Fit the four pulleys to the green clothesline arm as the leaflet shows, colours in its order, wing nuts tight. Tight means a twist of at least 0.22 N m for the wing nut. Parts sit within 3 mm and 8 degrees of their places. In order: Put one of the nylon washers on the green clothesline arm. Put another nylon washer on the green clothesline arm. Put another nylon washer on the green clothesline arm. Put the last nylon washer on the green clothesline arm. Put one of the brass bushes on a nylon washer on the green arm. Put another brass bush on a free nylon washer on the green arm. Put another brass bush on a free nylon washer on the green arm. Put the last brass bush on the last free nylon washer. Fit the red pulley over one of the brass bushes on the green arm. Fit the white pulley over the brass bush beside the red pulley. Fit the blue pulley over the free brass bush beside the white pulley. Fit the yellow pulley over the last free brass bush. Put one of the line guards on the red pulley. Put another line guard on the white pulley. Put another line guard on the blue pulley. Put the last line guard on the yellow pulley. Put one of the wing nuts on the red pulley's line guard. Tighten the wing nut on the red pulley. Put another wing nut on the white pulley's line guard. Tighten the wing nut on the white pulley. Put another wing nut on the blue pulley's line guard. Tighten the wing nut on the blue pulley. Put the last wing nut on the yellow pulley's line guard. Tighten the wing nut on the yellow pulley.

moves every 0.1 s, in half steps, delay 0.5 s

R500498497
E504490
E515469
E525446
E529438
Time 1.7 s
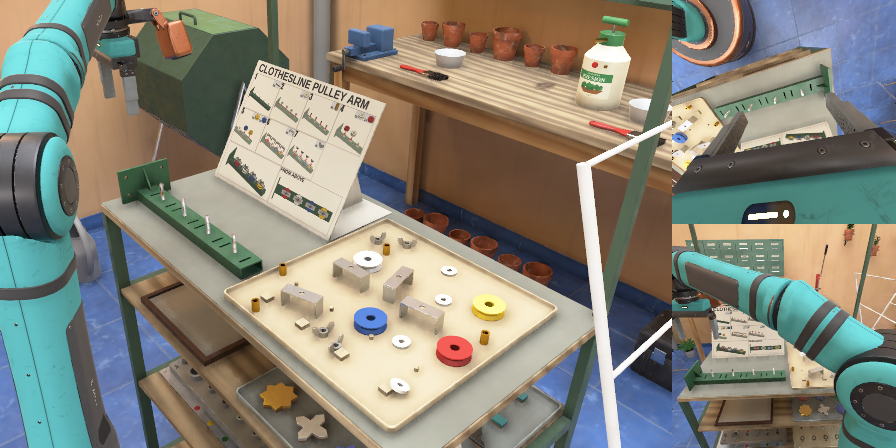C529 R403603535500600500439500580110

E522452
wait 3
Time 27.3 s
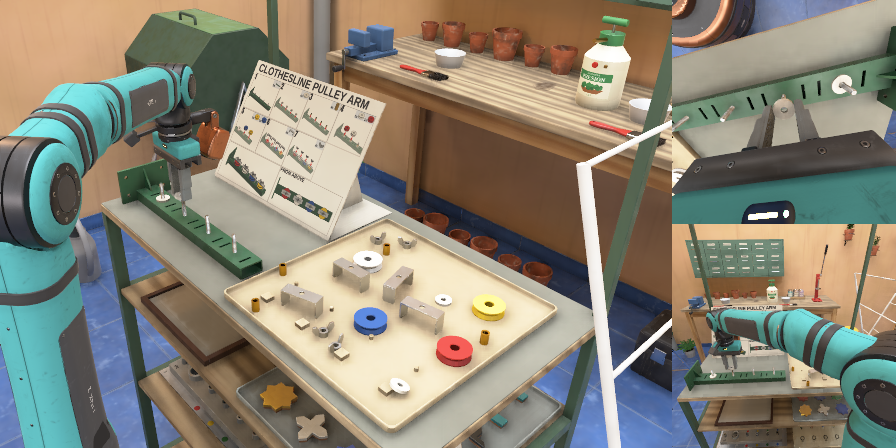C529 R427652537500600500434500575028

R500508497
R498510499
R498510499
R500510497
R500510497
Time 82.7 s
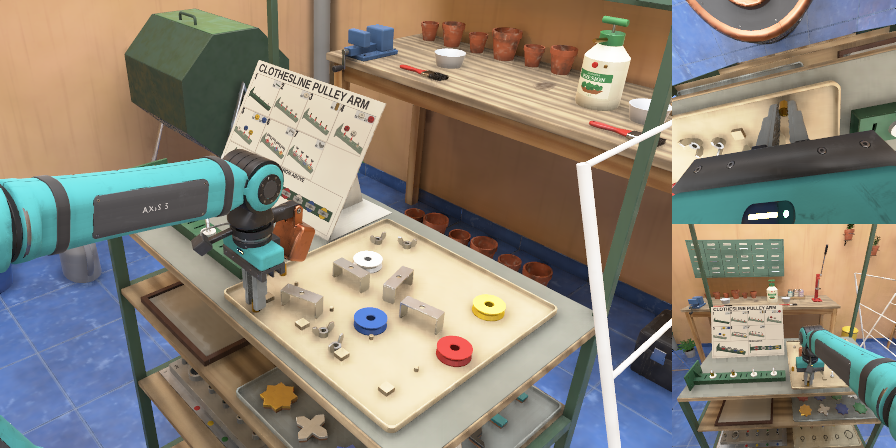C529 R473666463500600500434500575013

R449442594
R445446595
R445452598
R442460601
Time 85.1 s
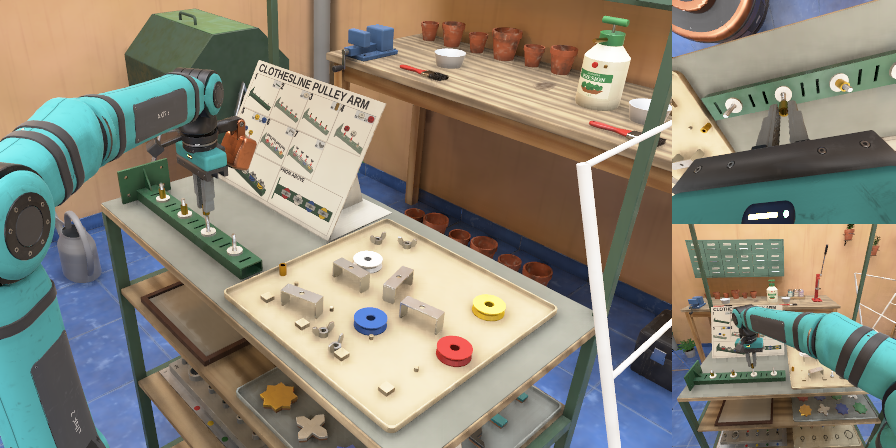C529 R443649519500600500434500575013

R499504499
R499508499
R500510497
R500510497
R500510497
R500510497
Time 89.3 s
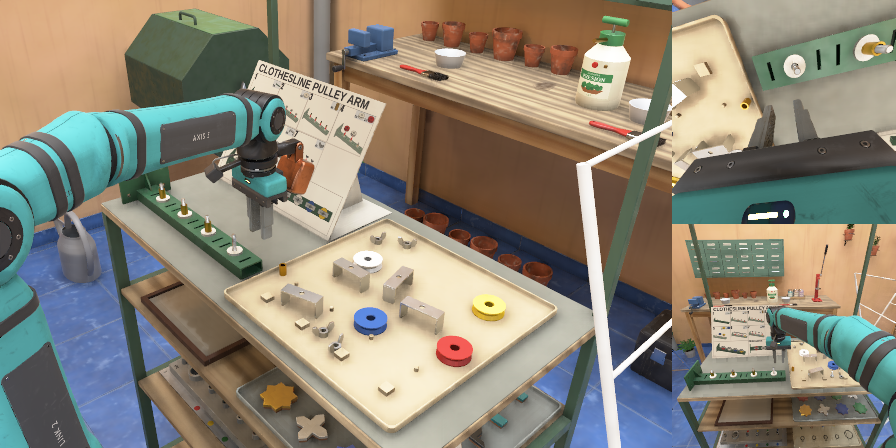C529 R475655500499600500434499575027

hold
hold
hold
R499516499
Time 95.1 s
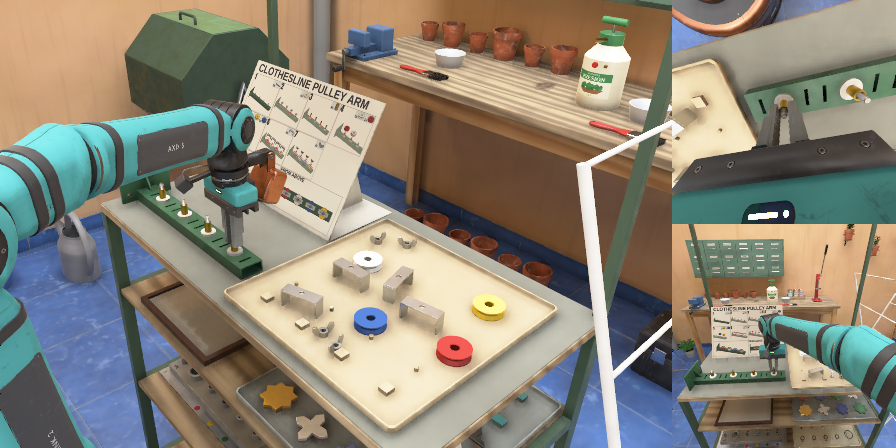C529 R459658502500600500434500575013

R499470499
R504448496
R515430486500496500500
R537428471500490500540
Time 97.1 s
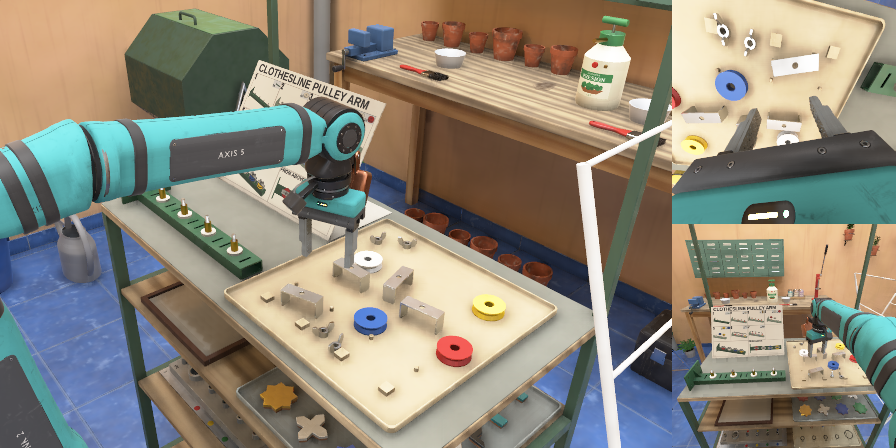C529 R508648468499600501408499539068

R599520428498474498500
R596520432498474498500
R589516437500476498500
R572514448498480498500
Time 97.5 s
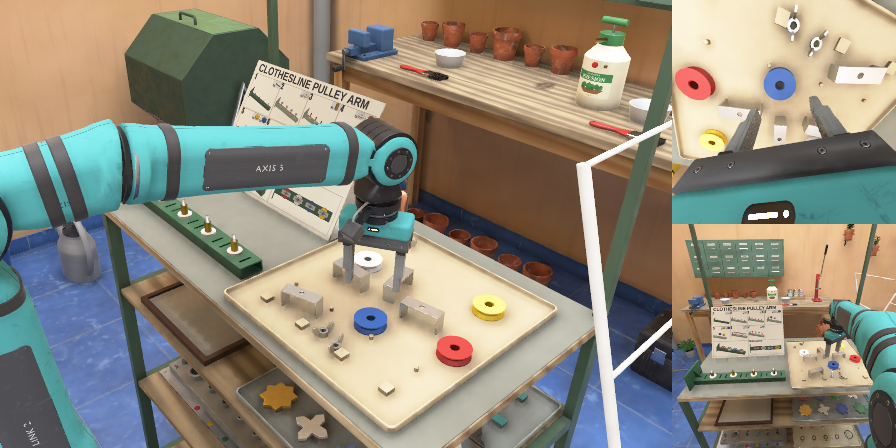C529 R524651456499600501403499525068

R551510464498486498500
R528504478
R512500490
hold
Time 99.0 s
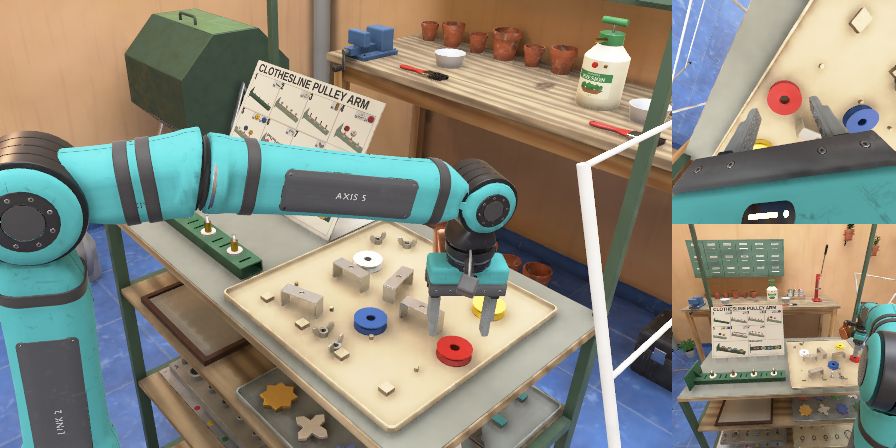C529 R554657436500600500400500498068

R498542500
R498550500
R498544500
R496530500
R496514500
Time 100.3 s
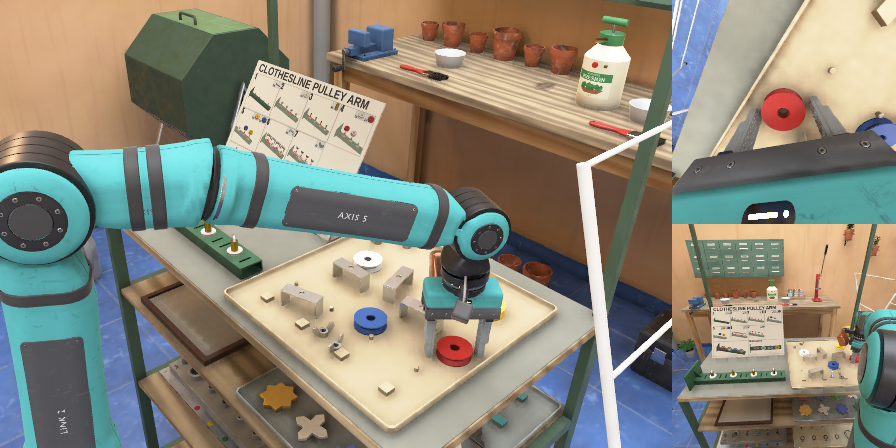C529 R554668436500600500400500498068

R498478500
R496458502
R488438508
R476434519500502500500
R449450541500508500500
R425472561500512500500
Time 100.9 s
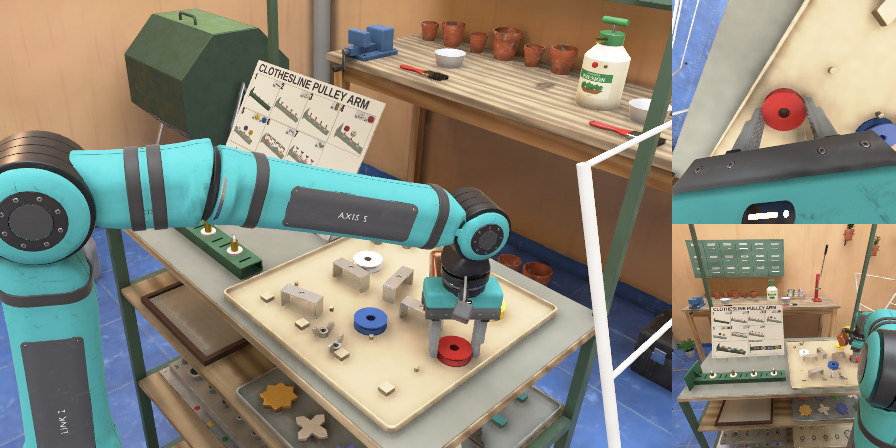C529 R554668436500600500400500498055

R408488576500516500500
R402490580502518500500
R400492581502518500500
R400490580502516500500
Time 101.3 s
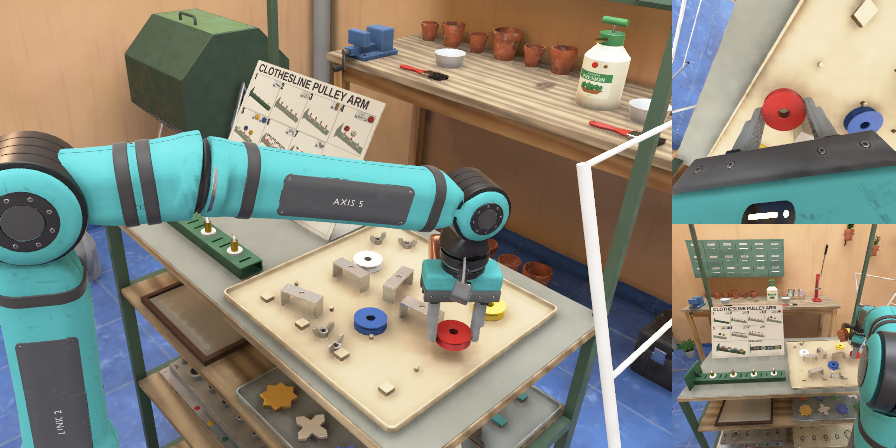C529 R552659438500600500400500498055

R400490581502516502500
R402490581502518502500
R401492580502518502500
R401492579500518500500
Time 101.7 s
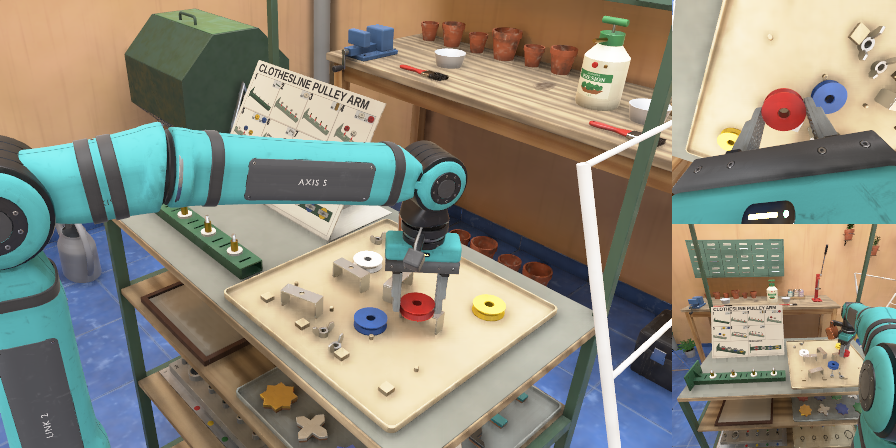C529 R537656450500600499400500508055

R401492581500516502500
R401492582502516501500
R402492581502518501500
R401490580502518501500
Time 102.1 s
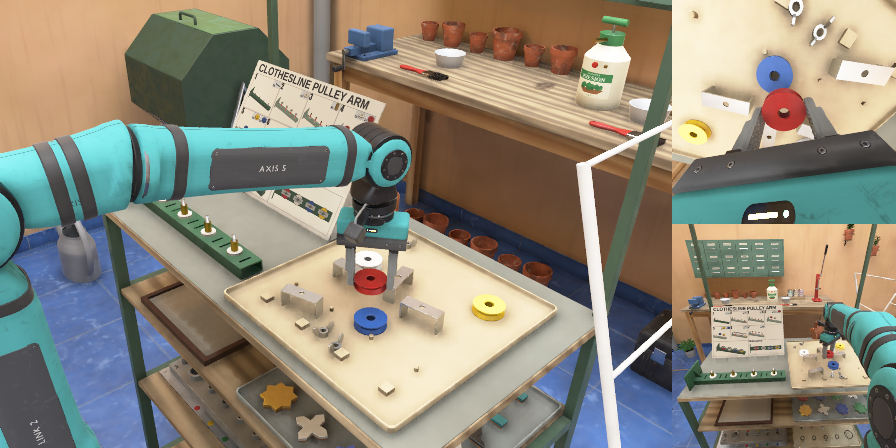C529 R519654465500600500402501518055

R403490581501518502500
R402490581501516502500
R401492580501516502500
R399492580503518501500
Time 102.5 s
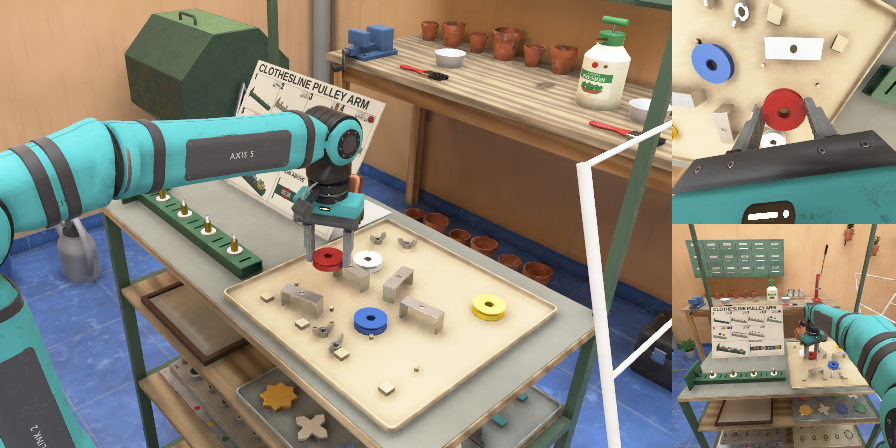C529 R499653482500600499405501530055

R400492581503518501500
R401492580501518502500
R403492581501518502500
R401492581501518502500
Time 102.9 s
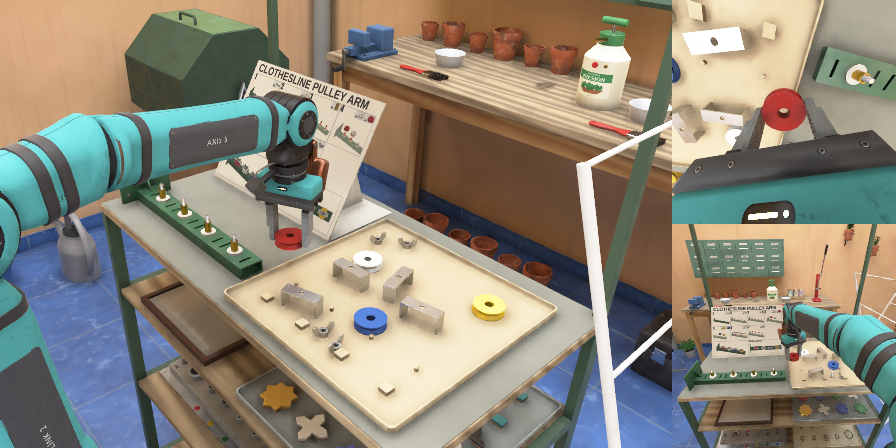C529 R484652495500600499408501539055

R401490581501516502500
R402490580501516502500
R403492581501518502500
R401492581501518502500
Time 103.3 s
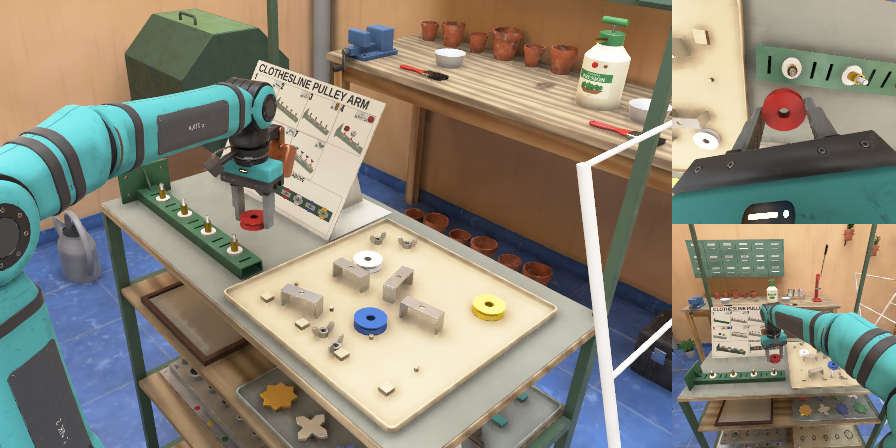C529 R466650510501600500413501549055

R401492581501518502500
R401492581501516502500
R403492580501516502500
R404492579501516501500
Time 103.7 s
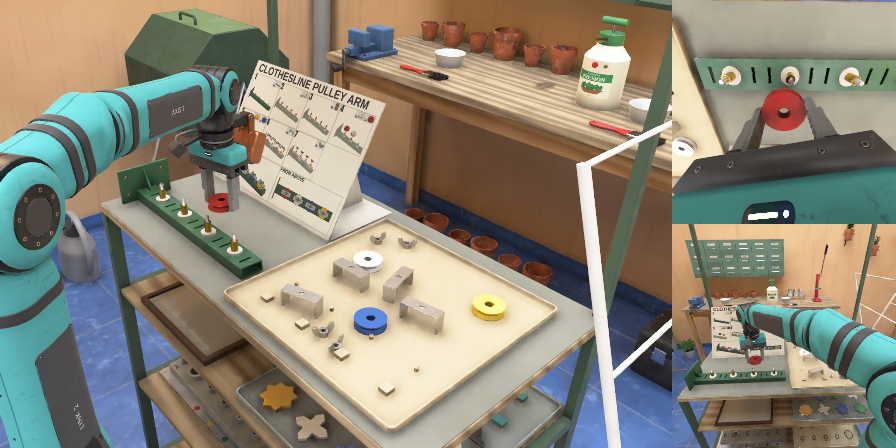C529 R448649525500600500419501558055

R413500571501516501500
R428508558500514500500
R454518537
R477524517
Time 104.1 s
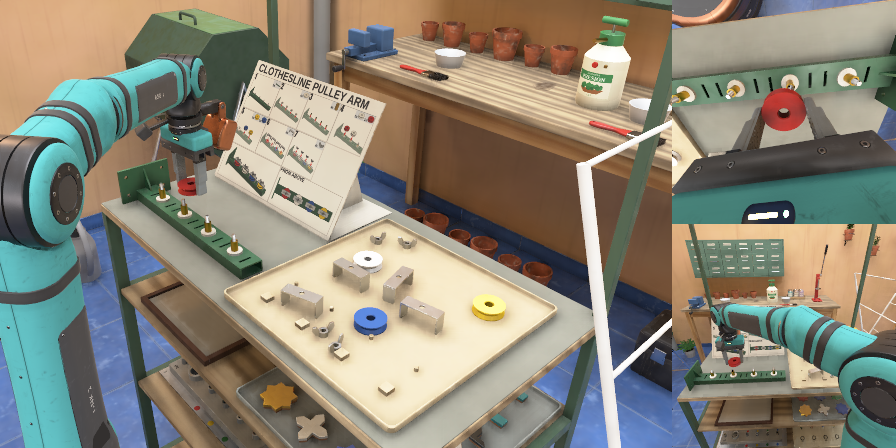C529 R430648539500600500426501567055

R493518502
R499508499501500501500
hold
hold
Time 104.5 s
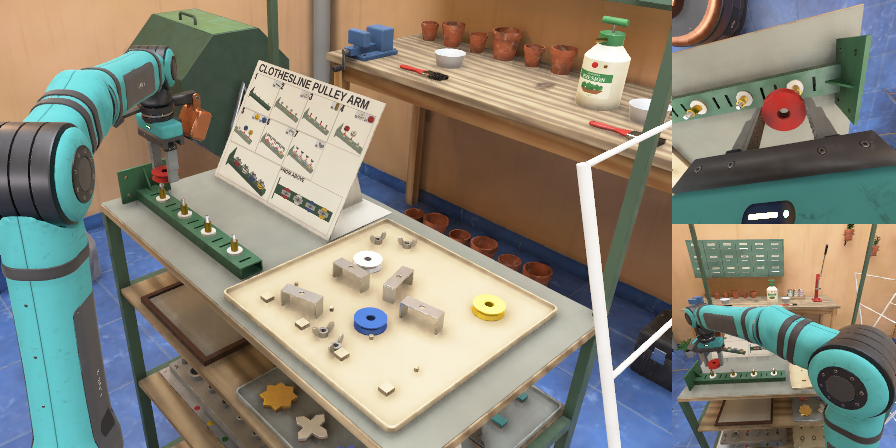C529 R414648553501600500433501574055

hold
hold
hold
R501496496
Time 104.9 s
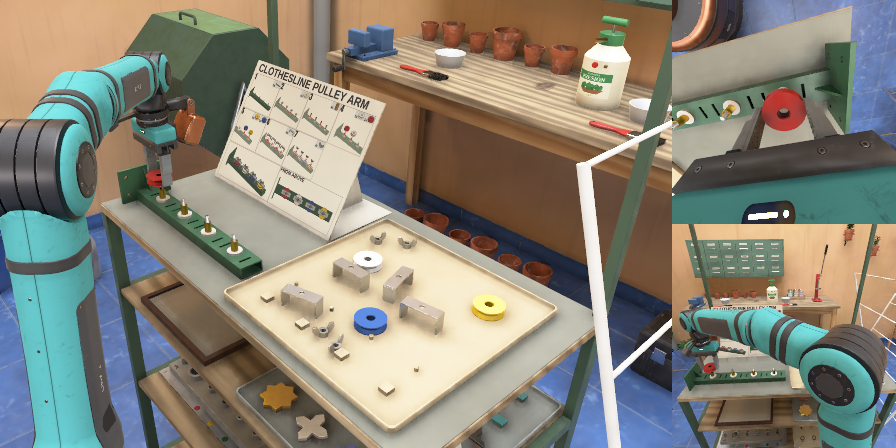C529 R411652555500600500434500575055

hold
R501496496
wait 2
R500498497
R500502497
R500506497
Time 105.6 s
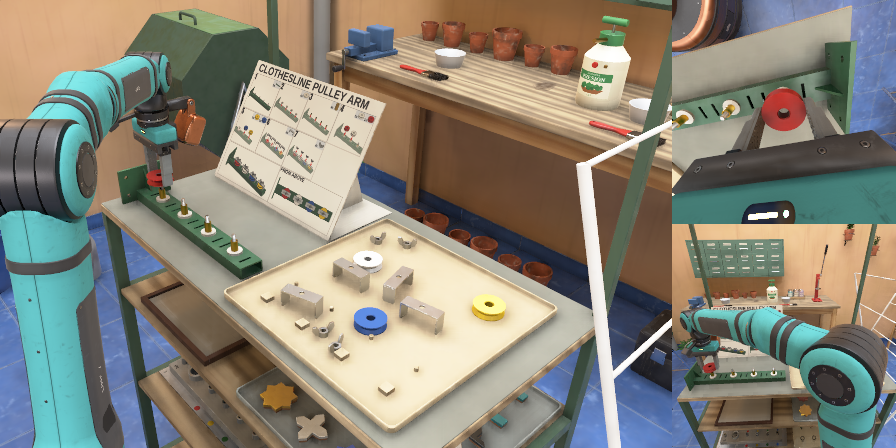C529 R411652555500600500434500575055

R500510497
R500510497
R500510497
R500510497
R500510497
R500510497
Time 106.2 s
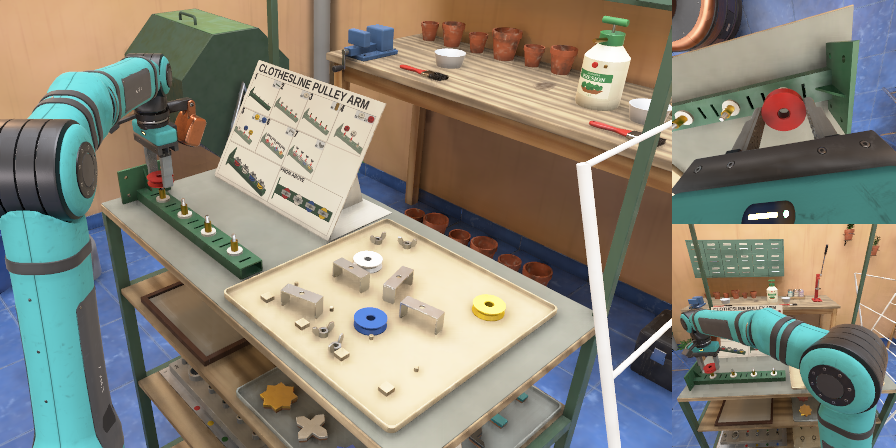C529 R411653555500600500434500575055

R500508497
R500508497
R500508497
R500510497
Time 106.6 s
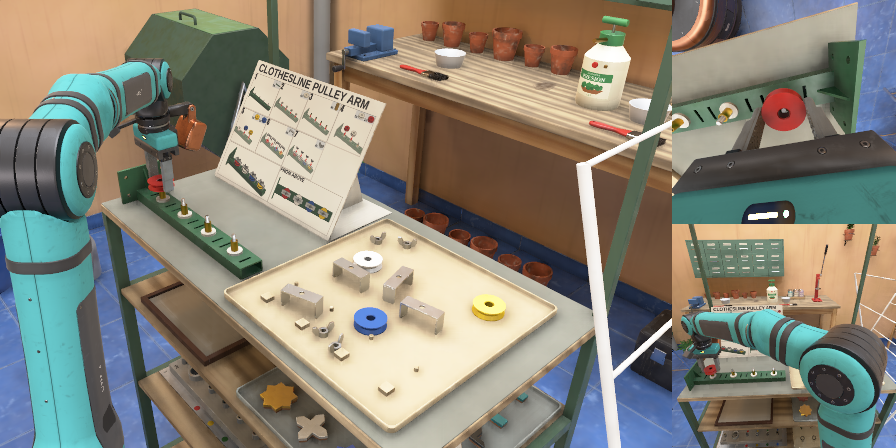C529 R411655555500600500434500575055

R500510497
R500510497
R500510497
R500510497
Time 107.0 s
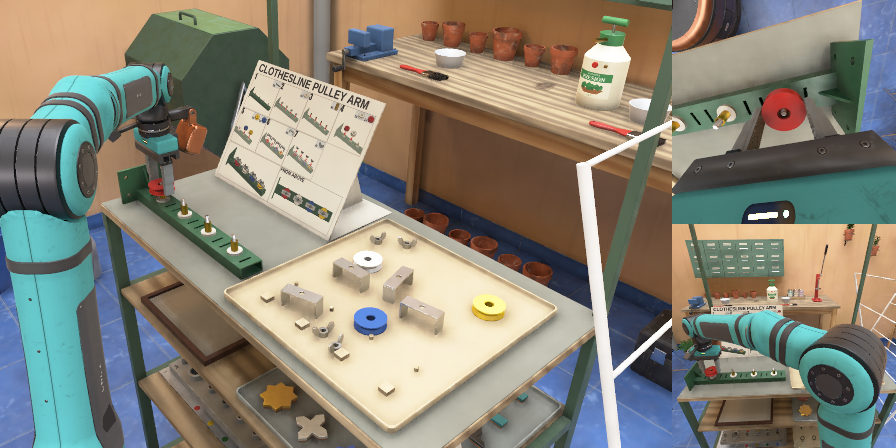C529 R411658555500600500434500575055

R500510497
R500506497
hold
hold
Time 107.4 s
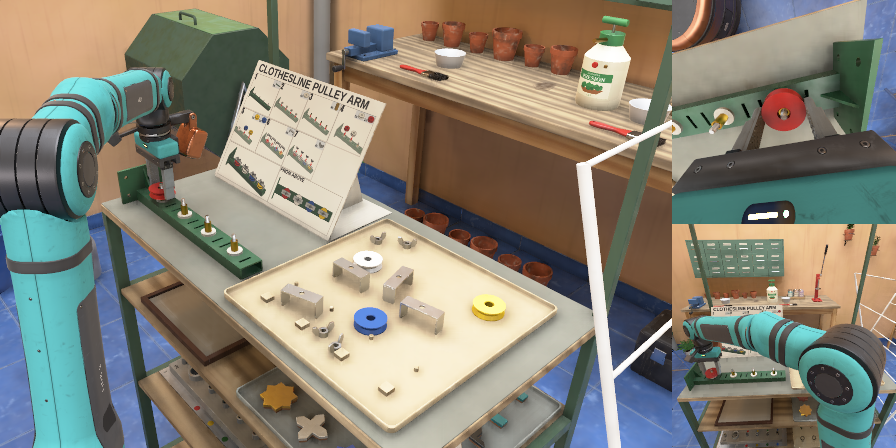C529 R411660555500600500434500575055

R499498499500500500514
R499498499500500500509
hold
hold
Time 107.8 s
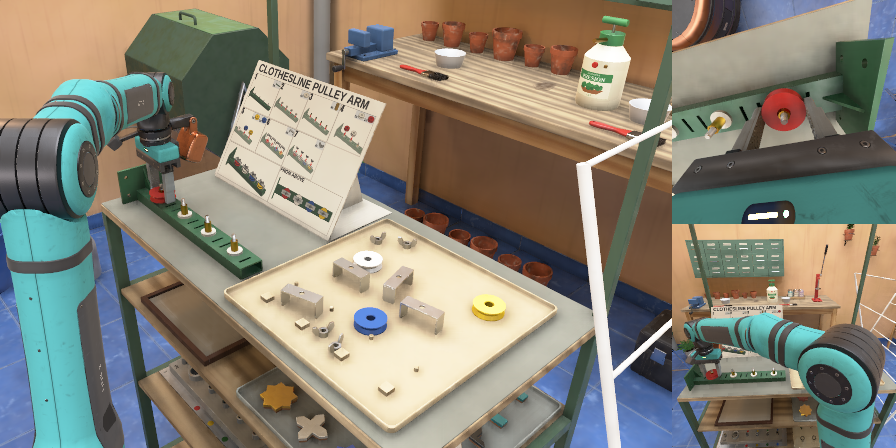C529 R412662555500600500434500575055

R500494497
R500478497
R501456496
R504428493
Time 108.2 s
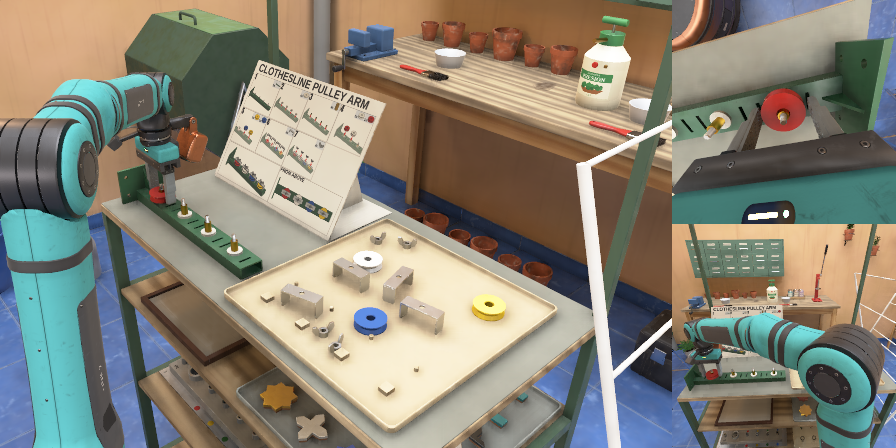C529 R411662555500600500434500575064

R511414488
R533430468
R559462448500500500505
R582490428
R593502422
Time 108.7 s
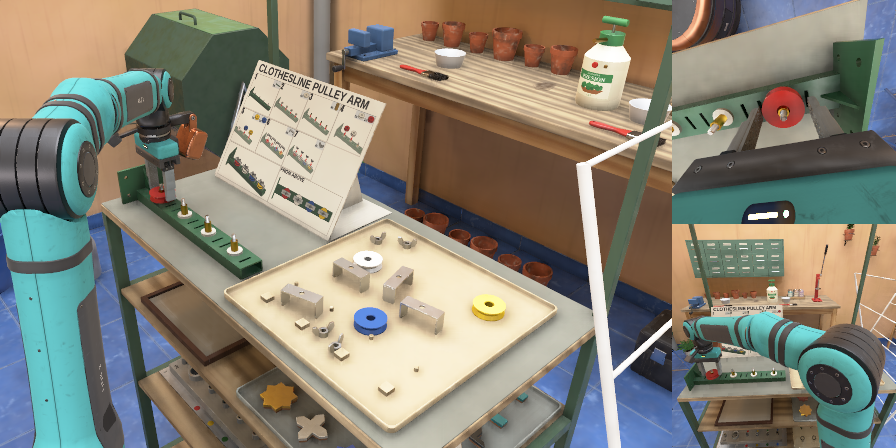C529 R411659555500600500434500575064

R597508417
R597508417
R597510417
R597508417
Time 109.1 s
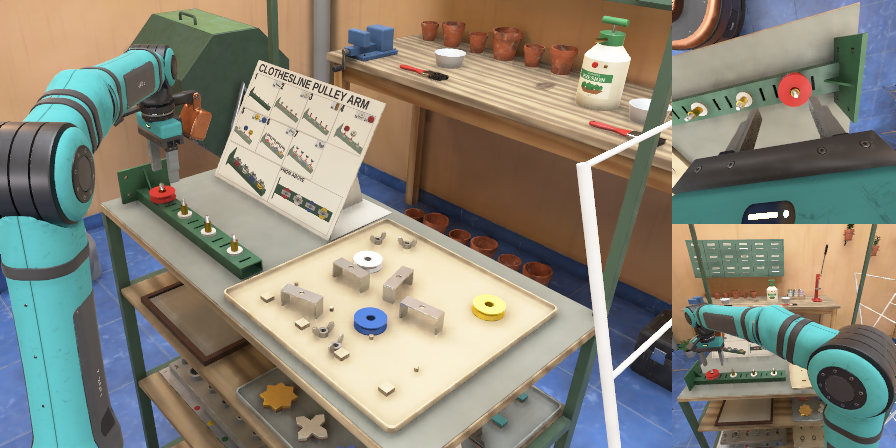C529 R419647549500600500434500575069

R598508416
R598510416
R601510419
R603510423
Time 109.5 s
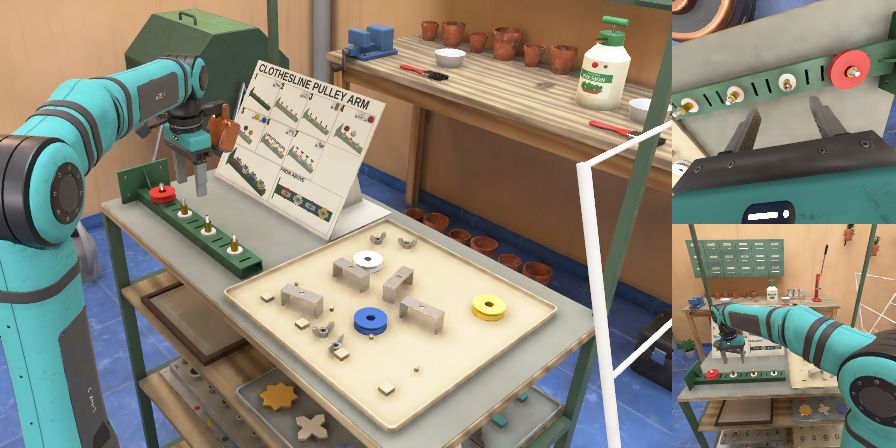C529 R437648534499600500434499575069

R606510428
R609510437
R614510443
R617508452
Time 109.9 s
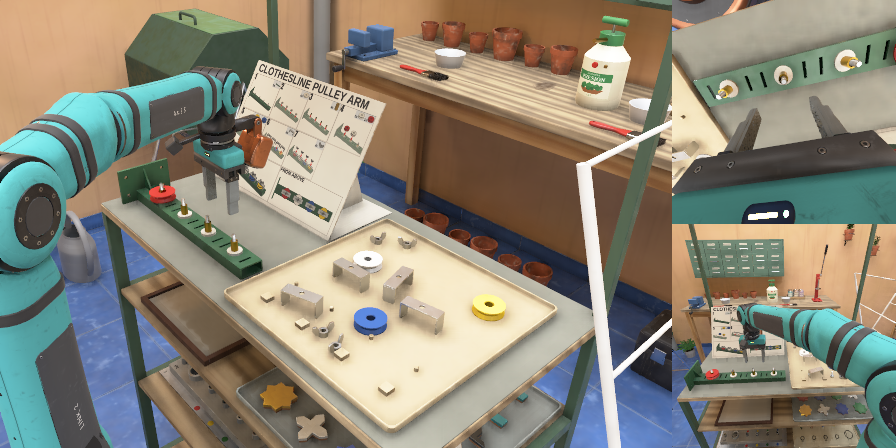C529 R452650521499600500434499575069

R622508461
R626510470
R628510479
R627510486
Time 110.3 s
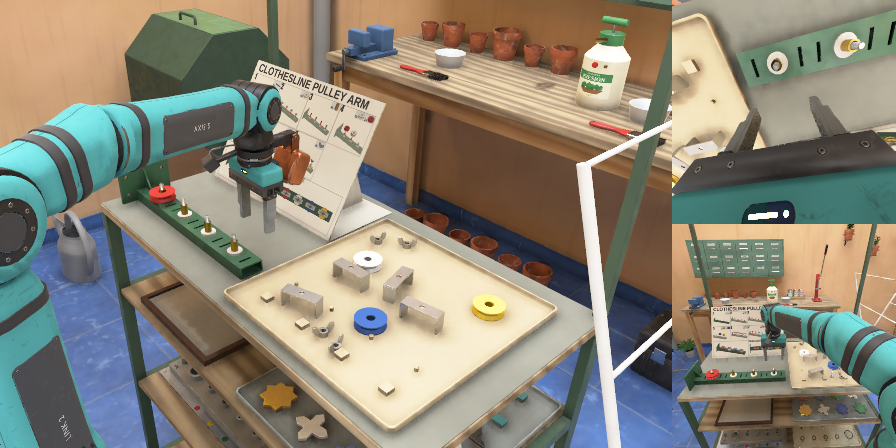C529 R474653507499600500434499575069

R620508494
R606508498
R579504501
R554502502
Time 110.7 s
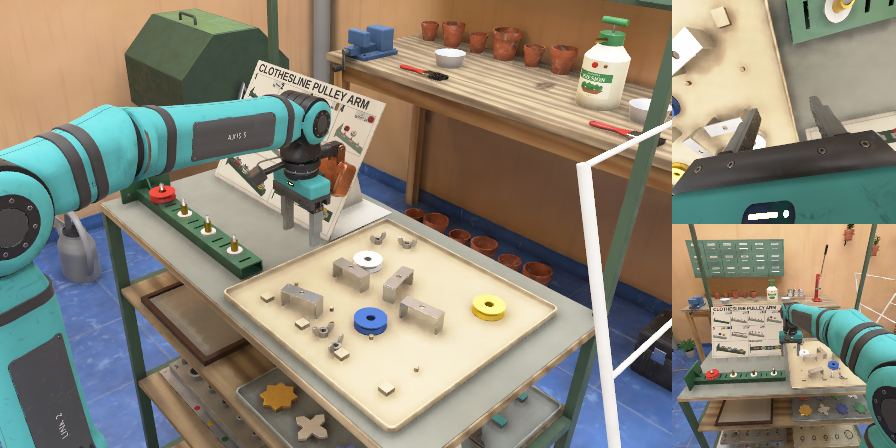C529 R496655500499600500434499575069

R527500500
hold
hold
hold
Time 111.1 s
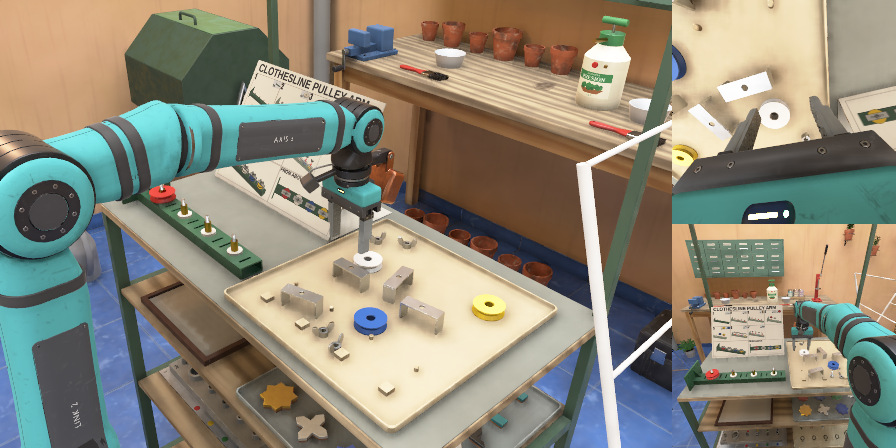C529 R517657499499600500434499575069

hold
hold
hold
R499498501
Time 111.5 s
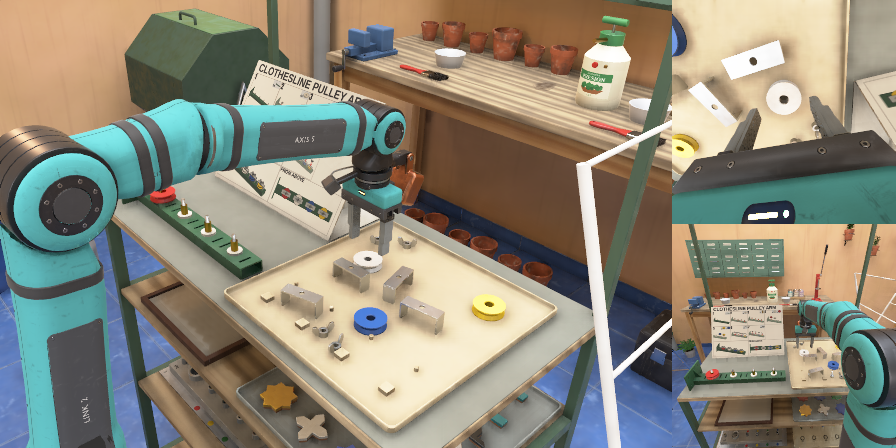C529 R522657499500600500434500575069

hold
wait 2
R498510496
R498526496
R500542497
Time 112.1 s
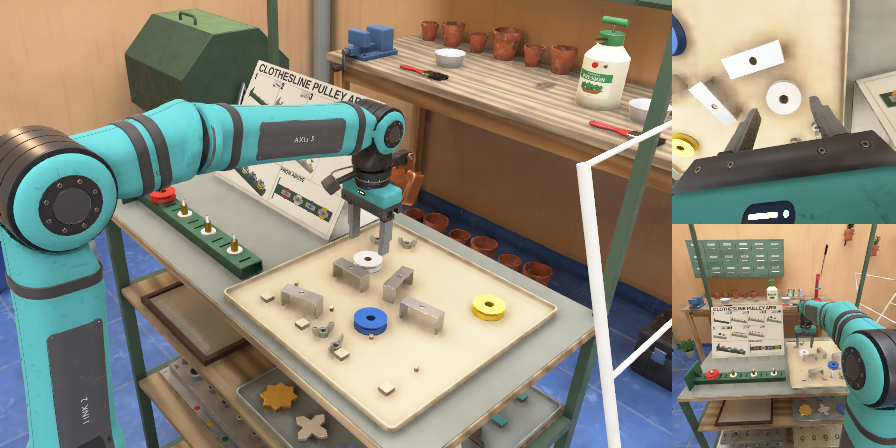C529 R522657500500600500434500575069

R499550499
R499544499
R499530499
R499514499
hold
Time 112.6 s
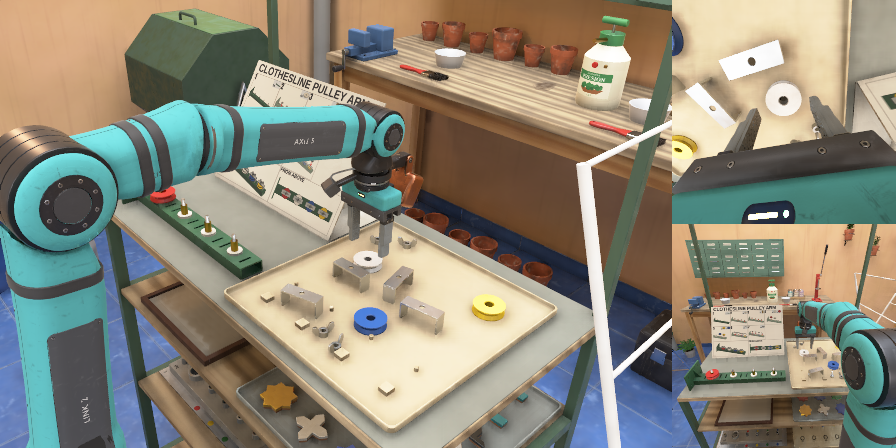C529 R522660500500600500434500575069

hold
R499498499500500500475
hold
hold
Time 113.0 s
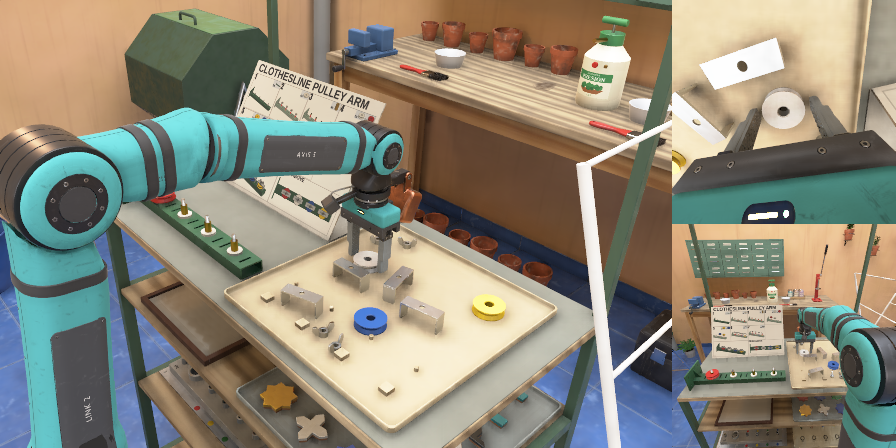C529 R522667500500600500434500575069

hold
hold
hold
R497480497
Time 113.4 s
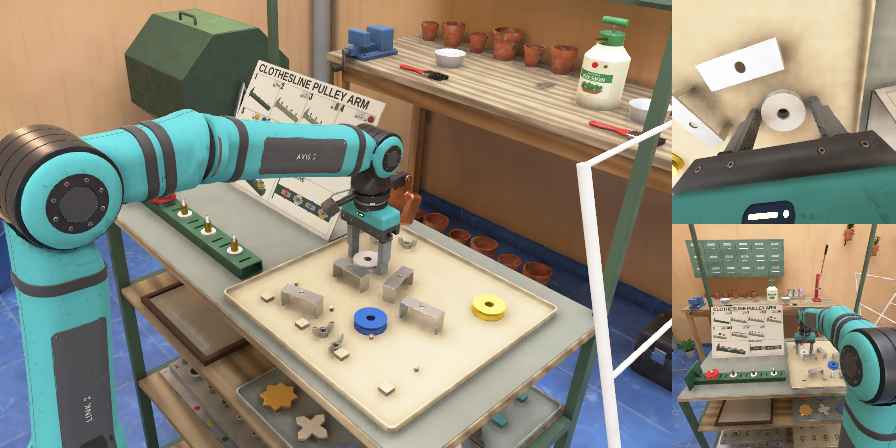C529 R522668500500600500434500575057

R491460498
R469436499
R442424502
R412430503
R396444506
R386458511
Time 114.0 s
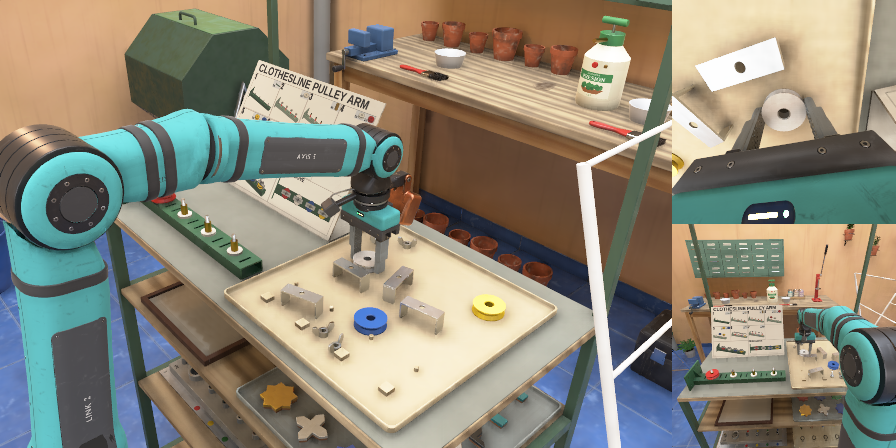C529 R522667500500600500434500575055

R383466517
R382472524
R384478531
R386484541
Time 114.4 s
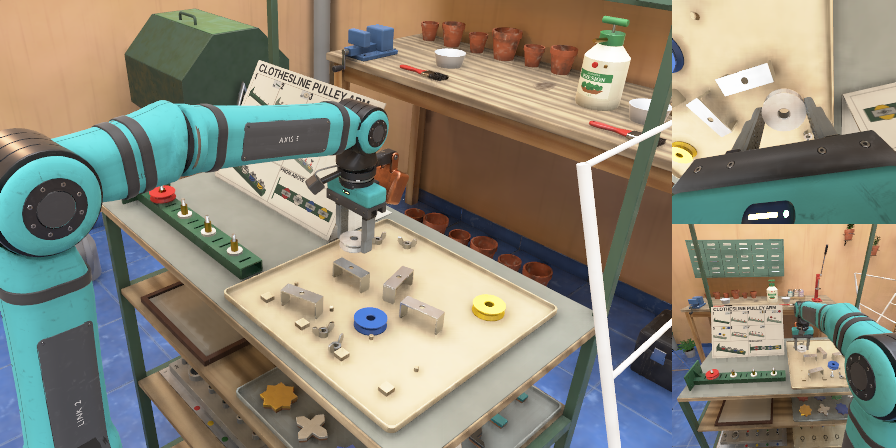C529 R511654500500600500434500575055

R387490549
R390494555
R390498558
R392498559
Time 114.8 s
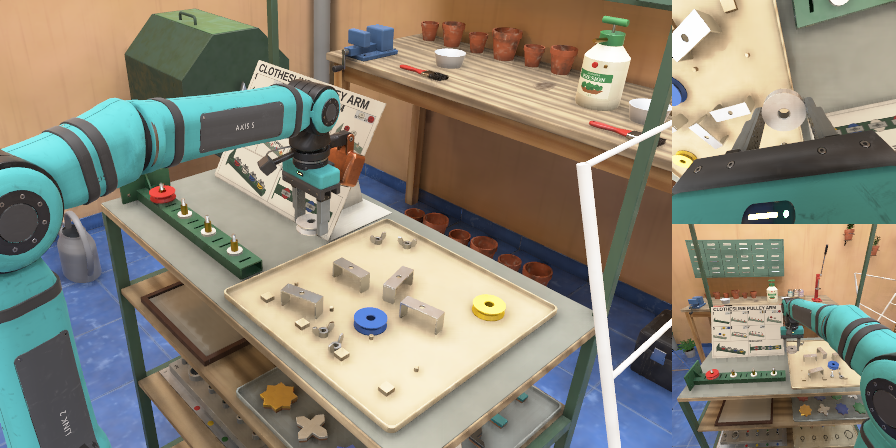C529 R492649503501600500434501575055

R392498559
R392498559
R392498559
R392498559
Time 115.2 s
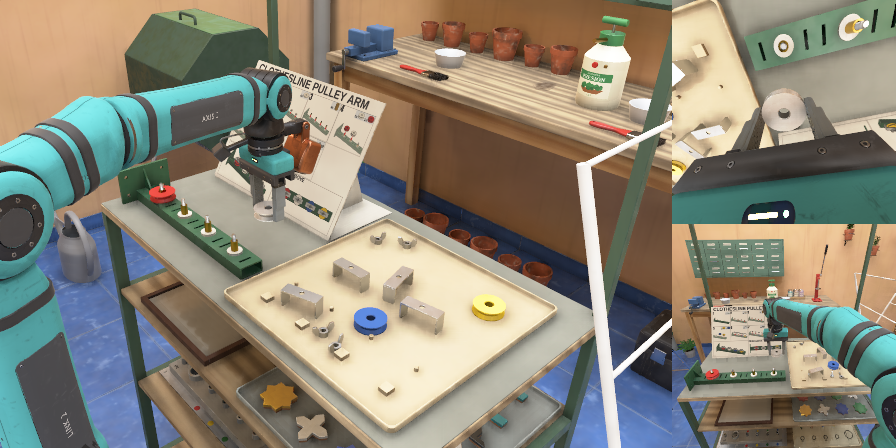C529 R470647513501600500434501575055

R394500559
R404508551
R422516543
R449522527
